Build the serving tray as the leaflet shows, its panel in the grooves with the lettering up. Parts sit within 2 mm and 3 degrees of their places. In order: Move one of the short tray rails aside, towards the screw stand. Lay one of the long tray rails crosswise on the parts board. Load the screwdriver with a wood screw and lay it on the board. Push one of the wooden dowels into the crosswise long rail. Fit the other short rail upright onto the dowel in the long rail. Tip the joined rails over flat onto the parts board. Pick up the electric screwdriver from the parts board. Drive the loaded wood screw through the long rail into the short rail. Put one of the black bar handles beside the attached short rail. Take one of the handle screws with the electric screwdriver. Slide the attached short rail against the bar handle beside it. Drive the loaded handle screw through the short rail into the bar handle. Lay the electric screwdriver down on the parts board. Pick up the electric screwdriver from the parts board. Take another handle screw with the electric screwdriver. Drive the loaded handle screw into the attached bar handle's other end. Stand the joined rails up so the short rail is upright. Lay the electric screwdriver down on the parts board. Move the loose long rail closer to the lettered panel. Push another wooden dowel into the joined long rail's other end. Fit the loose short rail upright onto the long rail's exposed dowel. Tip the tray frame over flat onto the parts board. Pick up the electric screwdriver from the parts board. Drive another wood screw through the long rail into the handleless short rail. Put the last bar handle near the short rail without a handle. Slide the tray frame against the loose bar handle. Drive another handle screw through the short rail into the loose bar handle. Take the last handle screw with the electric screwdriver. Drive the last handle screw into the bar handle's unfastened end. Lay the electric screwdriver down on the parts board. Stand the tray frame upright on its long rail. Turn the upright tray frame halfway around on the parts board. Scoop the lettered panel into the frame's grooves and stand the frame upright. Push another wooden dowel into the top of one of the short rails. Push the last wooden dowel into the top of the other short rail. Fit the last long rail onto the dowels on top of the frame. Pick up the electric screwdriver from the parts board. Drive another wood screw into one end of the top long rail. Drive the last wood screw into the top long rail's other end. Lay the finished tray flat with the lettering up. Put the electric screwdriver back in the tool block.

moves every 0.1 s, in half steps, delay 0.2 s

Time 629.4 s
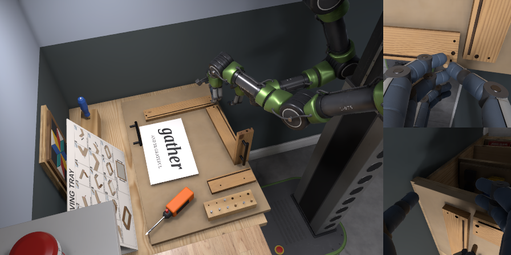C550 R533756519466582546522555419073t500454645i512544647m488544646e637699498 L515749506502600493471507596000t500507645i512491647m488498645e578687429

hold
hold
L502512499
L502524499i500511495m500502499
L504532499498500501500
L504532499
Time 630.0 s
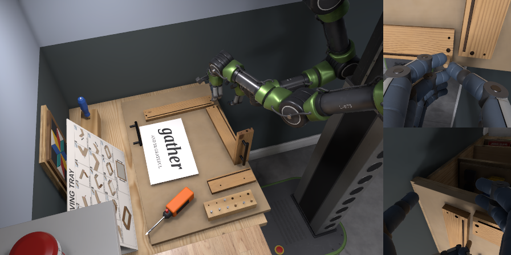C550 R533756519466582546522555419073t500454645i512544647m488544646e637699498 L515750506502600493472507596000t500507645i512491647m488498645e578686429

L504522499
hold
hold
L501500497
hold
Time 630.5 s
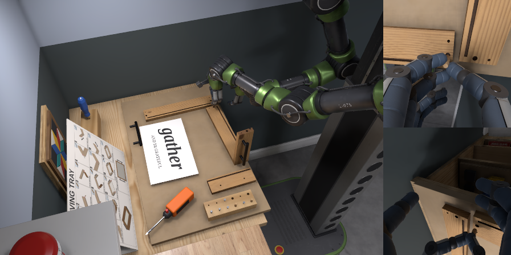C550 R533756519466582546522555419073t500454645i512544647m488544646e637699498 L515755506501600493471507596000t500507645i512491647m488498645e577686430

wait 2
L502502499
L502508499
L502510499
L502510499
hold
